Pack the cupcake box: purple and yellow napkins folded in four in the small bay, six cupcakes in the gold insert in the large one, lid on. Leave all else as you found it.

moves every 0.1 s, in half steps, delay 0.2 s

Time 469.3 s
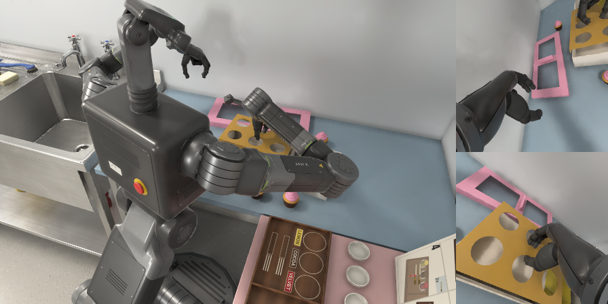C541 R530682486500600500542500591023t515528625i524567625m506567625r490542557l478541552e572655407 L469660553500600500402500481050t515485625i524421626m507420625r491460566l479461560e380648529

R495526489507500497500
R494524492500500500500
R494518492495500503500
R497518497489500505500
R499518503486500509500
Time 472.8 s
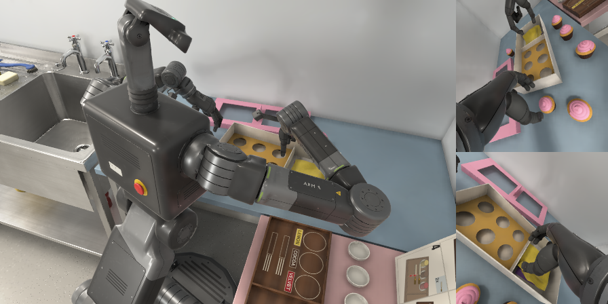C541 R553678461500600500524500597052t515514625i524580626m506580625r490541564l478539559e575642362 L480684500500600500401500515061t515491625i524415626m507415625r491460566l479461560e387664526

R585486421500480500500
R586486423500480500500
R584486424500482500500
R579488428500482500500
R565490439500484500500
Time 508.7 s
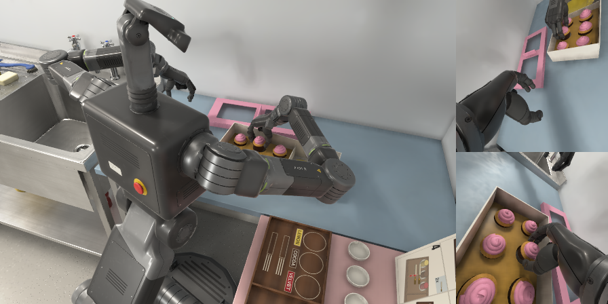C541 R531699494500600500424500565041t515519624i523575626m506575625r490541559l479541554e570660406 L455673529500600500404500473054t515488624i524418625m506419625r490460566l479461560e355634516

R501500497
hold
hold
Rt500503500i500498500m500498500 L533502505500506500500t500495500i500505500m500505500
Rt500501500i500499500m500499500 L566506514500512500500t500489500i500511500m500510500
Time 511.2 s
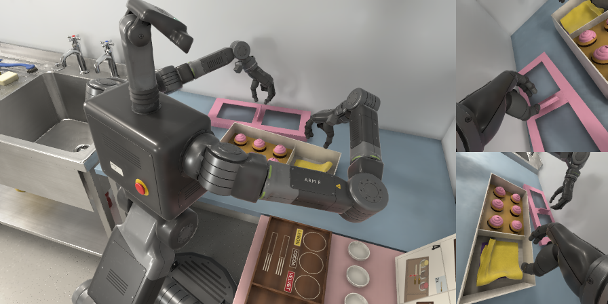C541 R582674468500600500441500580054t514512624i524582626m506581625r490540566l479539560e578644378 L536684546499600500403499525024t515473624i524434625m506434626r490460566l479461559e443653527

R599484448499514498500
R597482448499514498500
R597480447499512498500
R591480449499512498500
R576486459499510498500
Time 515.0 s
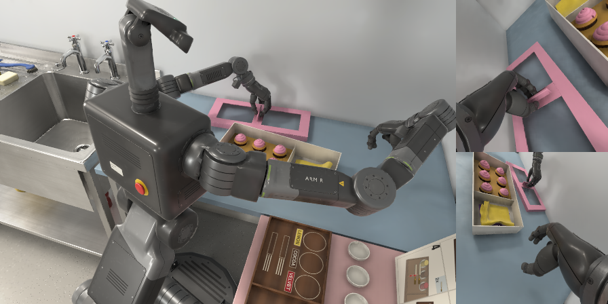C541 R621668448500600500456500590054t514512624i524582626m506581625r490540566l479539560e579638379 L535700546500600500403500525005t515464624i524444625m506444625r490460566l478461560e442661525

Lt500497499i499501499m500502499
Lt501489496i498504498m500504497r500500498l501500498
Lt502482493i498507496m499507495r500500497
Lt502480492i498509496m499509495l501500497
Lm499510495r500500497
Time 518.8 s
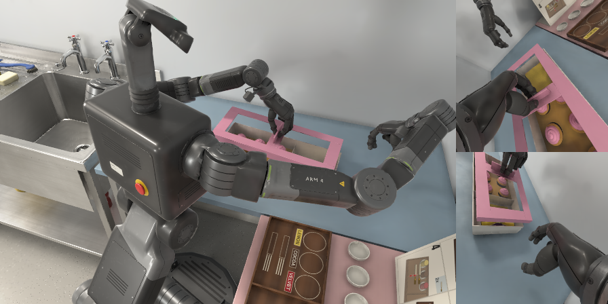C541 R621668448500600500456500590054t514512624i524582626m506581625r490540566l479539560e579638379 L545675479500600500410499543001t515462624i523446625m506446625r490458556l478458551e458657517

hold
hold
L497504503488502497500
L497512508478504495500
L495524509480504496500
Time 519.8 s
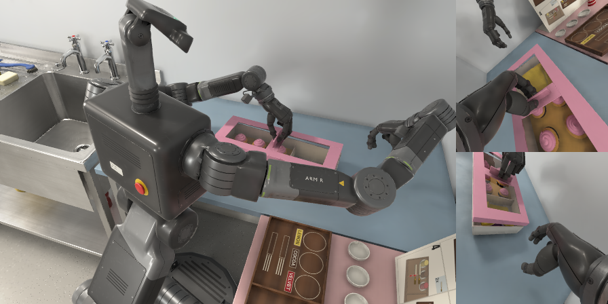C541 R621668448500600500456500590054t514512624i524582626m506581625r490540566l479539560e579638379 L545681478502599490411506545001t515462624i523446625m506446625r490458556l478458551e455663516

L500506487504500500500
L498512490508500498500t501482493i499508497r500499500
L497516493511500499500
L497516493511500499500
L497514495508500498500
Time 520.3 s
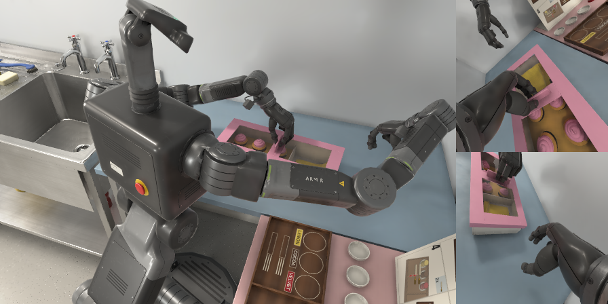C541 R621668448500600500456500590054t514512624i524582626m506581625r490540566l479539560e579638379 L546684476502600494411504545001t515462624i524446625m506446625r490457556l478458551e456664515

L497516497506500499500
L496516500
L496514502502500499500
hold
hold
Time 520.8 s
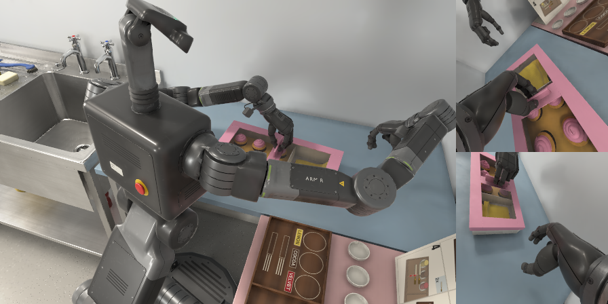C541 R621668448500600500456500590054t514512624i524582626m506581625r490540566l479539560e579638379 L546688475502600498411503545001t515462624i524446625m506446625r490457556l478458551e455665515

hold
L497498499500500500500
hold
hold
hold
L497498499
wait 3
Lt501487496i499506498m499507497
Lt500496499i500502499m500502499
Lt500501500i500499500m500499500
Lt500501500i500498500m500498500
Lt500502500i500498500m500498500
Lt500502500i500497500m500498500
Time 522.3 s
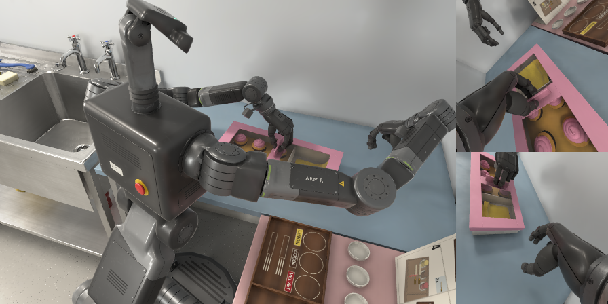C541 R621668448500600500456500590054t514512624i524582626m506581625r490540566l479539560e579638379 L546688475503600499411503545005t515464624i524444625m506445625r490457556l478458551e455665514

Lt500506500i500493500m500493500r500501502l500501501
Lt500509500i500490500m500490500r500502504l501502503
Lt500507500m500491500r500501503l501502506
Li499495500r500501506l500501504
hold
Lr500500504l500500502
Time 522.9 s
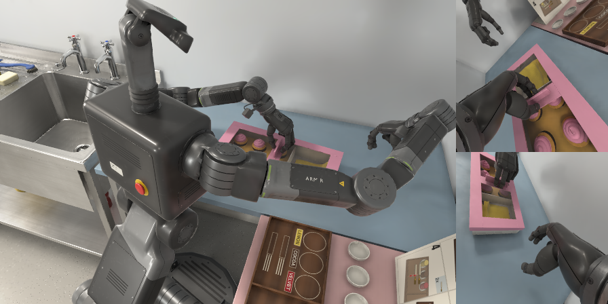C541 R621668448500600500456500590054t514512624i524582626m506581625r490540566l479539560e579638379 L546688475503600499411503545023t515473624i524434625m506434625r490459559l479460555e455666514

Lr500500502
Lr500500502
Ll500500502
hold
L497492499r500501501
L497472499l501501501
L495446498
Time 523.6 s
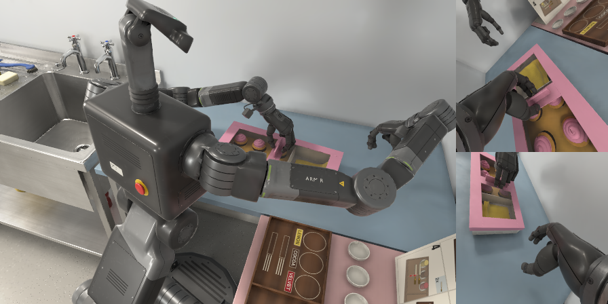C541 R621668448500600500456500590054t514512624i524582626m506581625r490540566l479539560e579638379 L546688475503600499411503545025t515473624i523433625m506433625r490459565l478460559e455665515

L488424497500500500500
L476416491
L458418480
L440426470
L427436465
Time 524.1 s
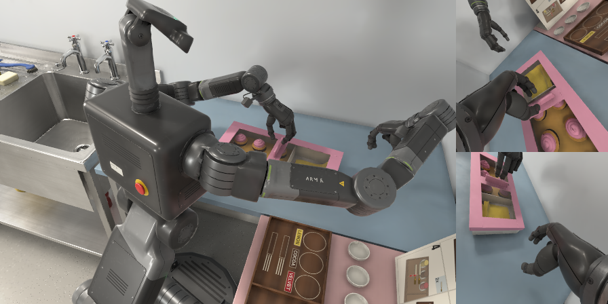C541 R621668448500600500456500590054t514512624i524582626m506581625r490540566l479539560e579638379 L544673474503600499411503545025t515473624i523433625m506433625r490460566l479461560e457658517

L428440467
L438452471
L455466479
L474482488
L489492496
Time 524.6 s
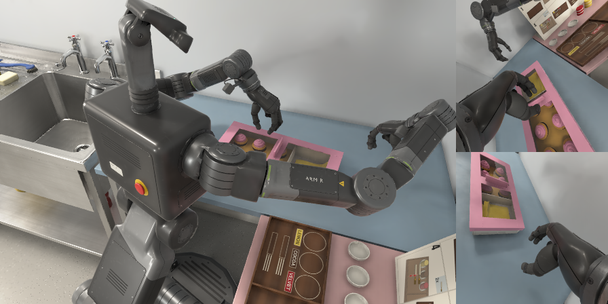C541 R621668448500600500456500590054t514512624i524582626m506581625r490540566l479539560e579638379 L529660467503600499411503545025t515473624i523433625m506433625r490460566l479461560e455654520

hold
hold
L497498499
hold
hold
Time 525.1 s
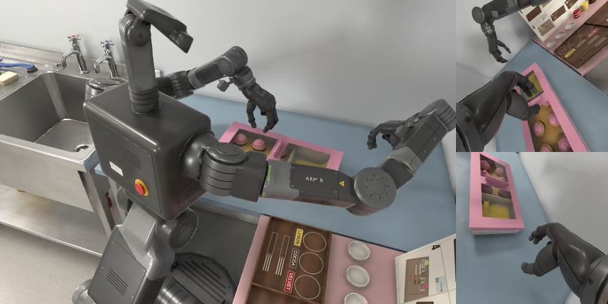C541 R621668448500600500456500590054t514512624i524582626m506581625r490540566l479539560e579638379 L527658466502600499411503545025t515473624i523433625m506433625r490460566l479461560e455654521

hold
hold
hold
hold
hold
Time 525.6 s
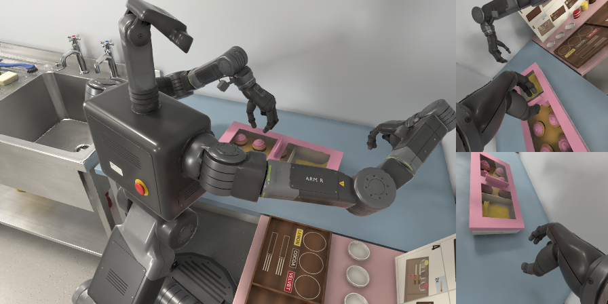C541 R621668448500600500456500590054t514512624i524582626m506581625r490540566l479539560e579638379 L527658466502600499411503545025t515473624i523433625m506433625r490460566l479461560e455654521

hold
hold
hold
hold
hold
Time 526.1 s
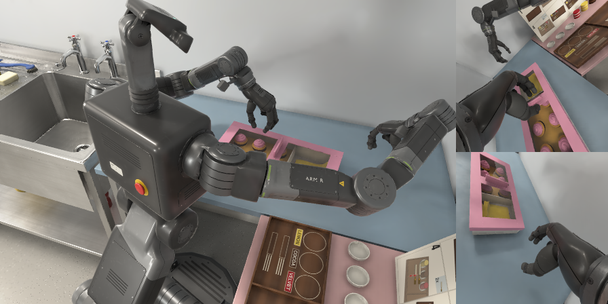C541 R621668448500600500456500590054t514512624i524582626m506581625r490540566l479539560e579638379 L527658466502600499411503545025t515473624i523433625m506433625r490460566l479461560e455654521

done
